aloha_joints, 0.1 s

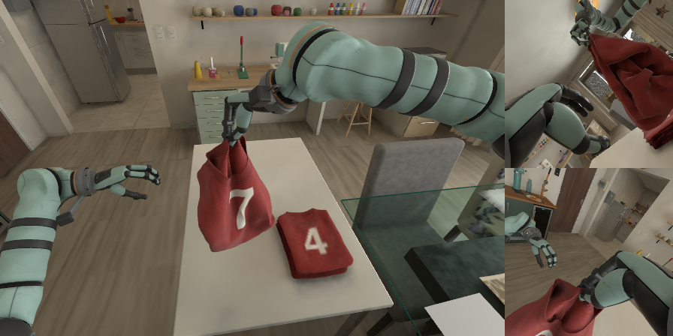R joints 90 59 -59 114 101 -69 80, 446 -18 513, -4 36 -93, 88 45 14, 0, tips 11 34 104, 18 38 104, 3 41 105. L joints 36 26 7 75 134 -103 -35, 522 183 341, 13 -70 -71, -13 70 -71, 44, tips 13 -11 104, 17 -68 105, 3 -68 105. Torso joints 374. Base. Head -8 38. Camera 90 -11 737, 76 -11 -64, -14 -99 0
[0.630, 0.457, 0.114, 1.306, 2.333, -1.797, -0.606, 0.55, 0.013, -0.011, 0.104, 0.017, -0.068, 0.105, 0.003, -0.068, 0.105, 1.575, 1.021, -1.029, 1.986, 1.757, -1.210, 1.389, 0.00, 0.011, 0.034, 0.104, 0.018, 0.038, 0.104, 0.003, 0.041, 0.105, 0.374, 0.000, 0.000, 0.000, -0.139, 0.665]

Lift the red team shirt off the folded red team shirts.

[0.630, 0.457, 0.114, 1.306, 2.334, -1.797, -0.606, 0.55, 0.013, -0.011, 0.104, 0.017, -0.068, 0.105, 0.003, -0.068, 0.105, 1.525, 1.018, -0.986, 1.971, 1.769, -1.158, 1.196, 0.00, 0.019, 0.073, 0.077, 0.013, 0.012, 0.086, 0.005, 0.026, 0.096, 0.374, 0.000, 0.000, 0.000, -0.140, 0.665]
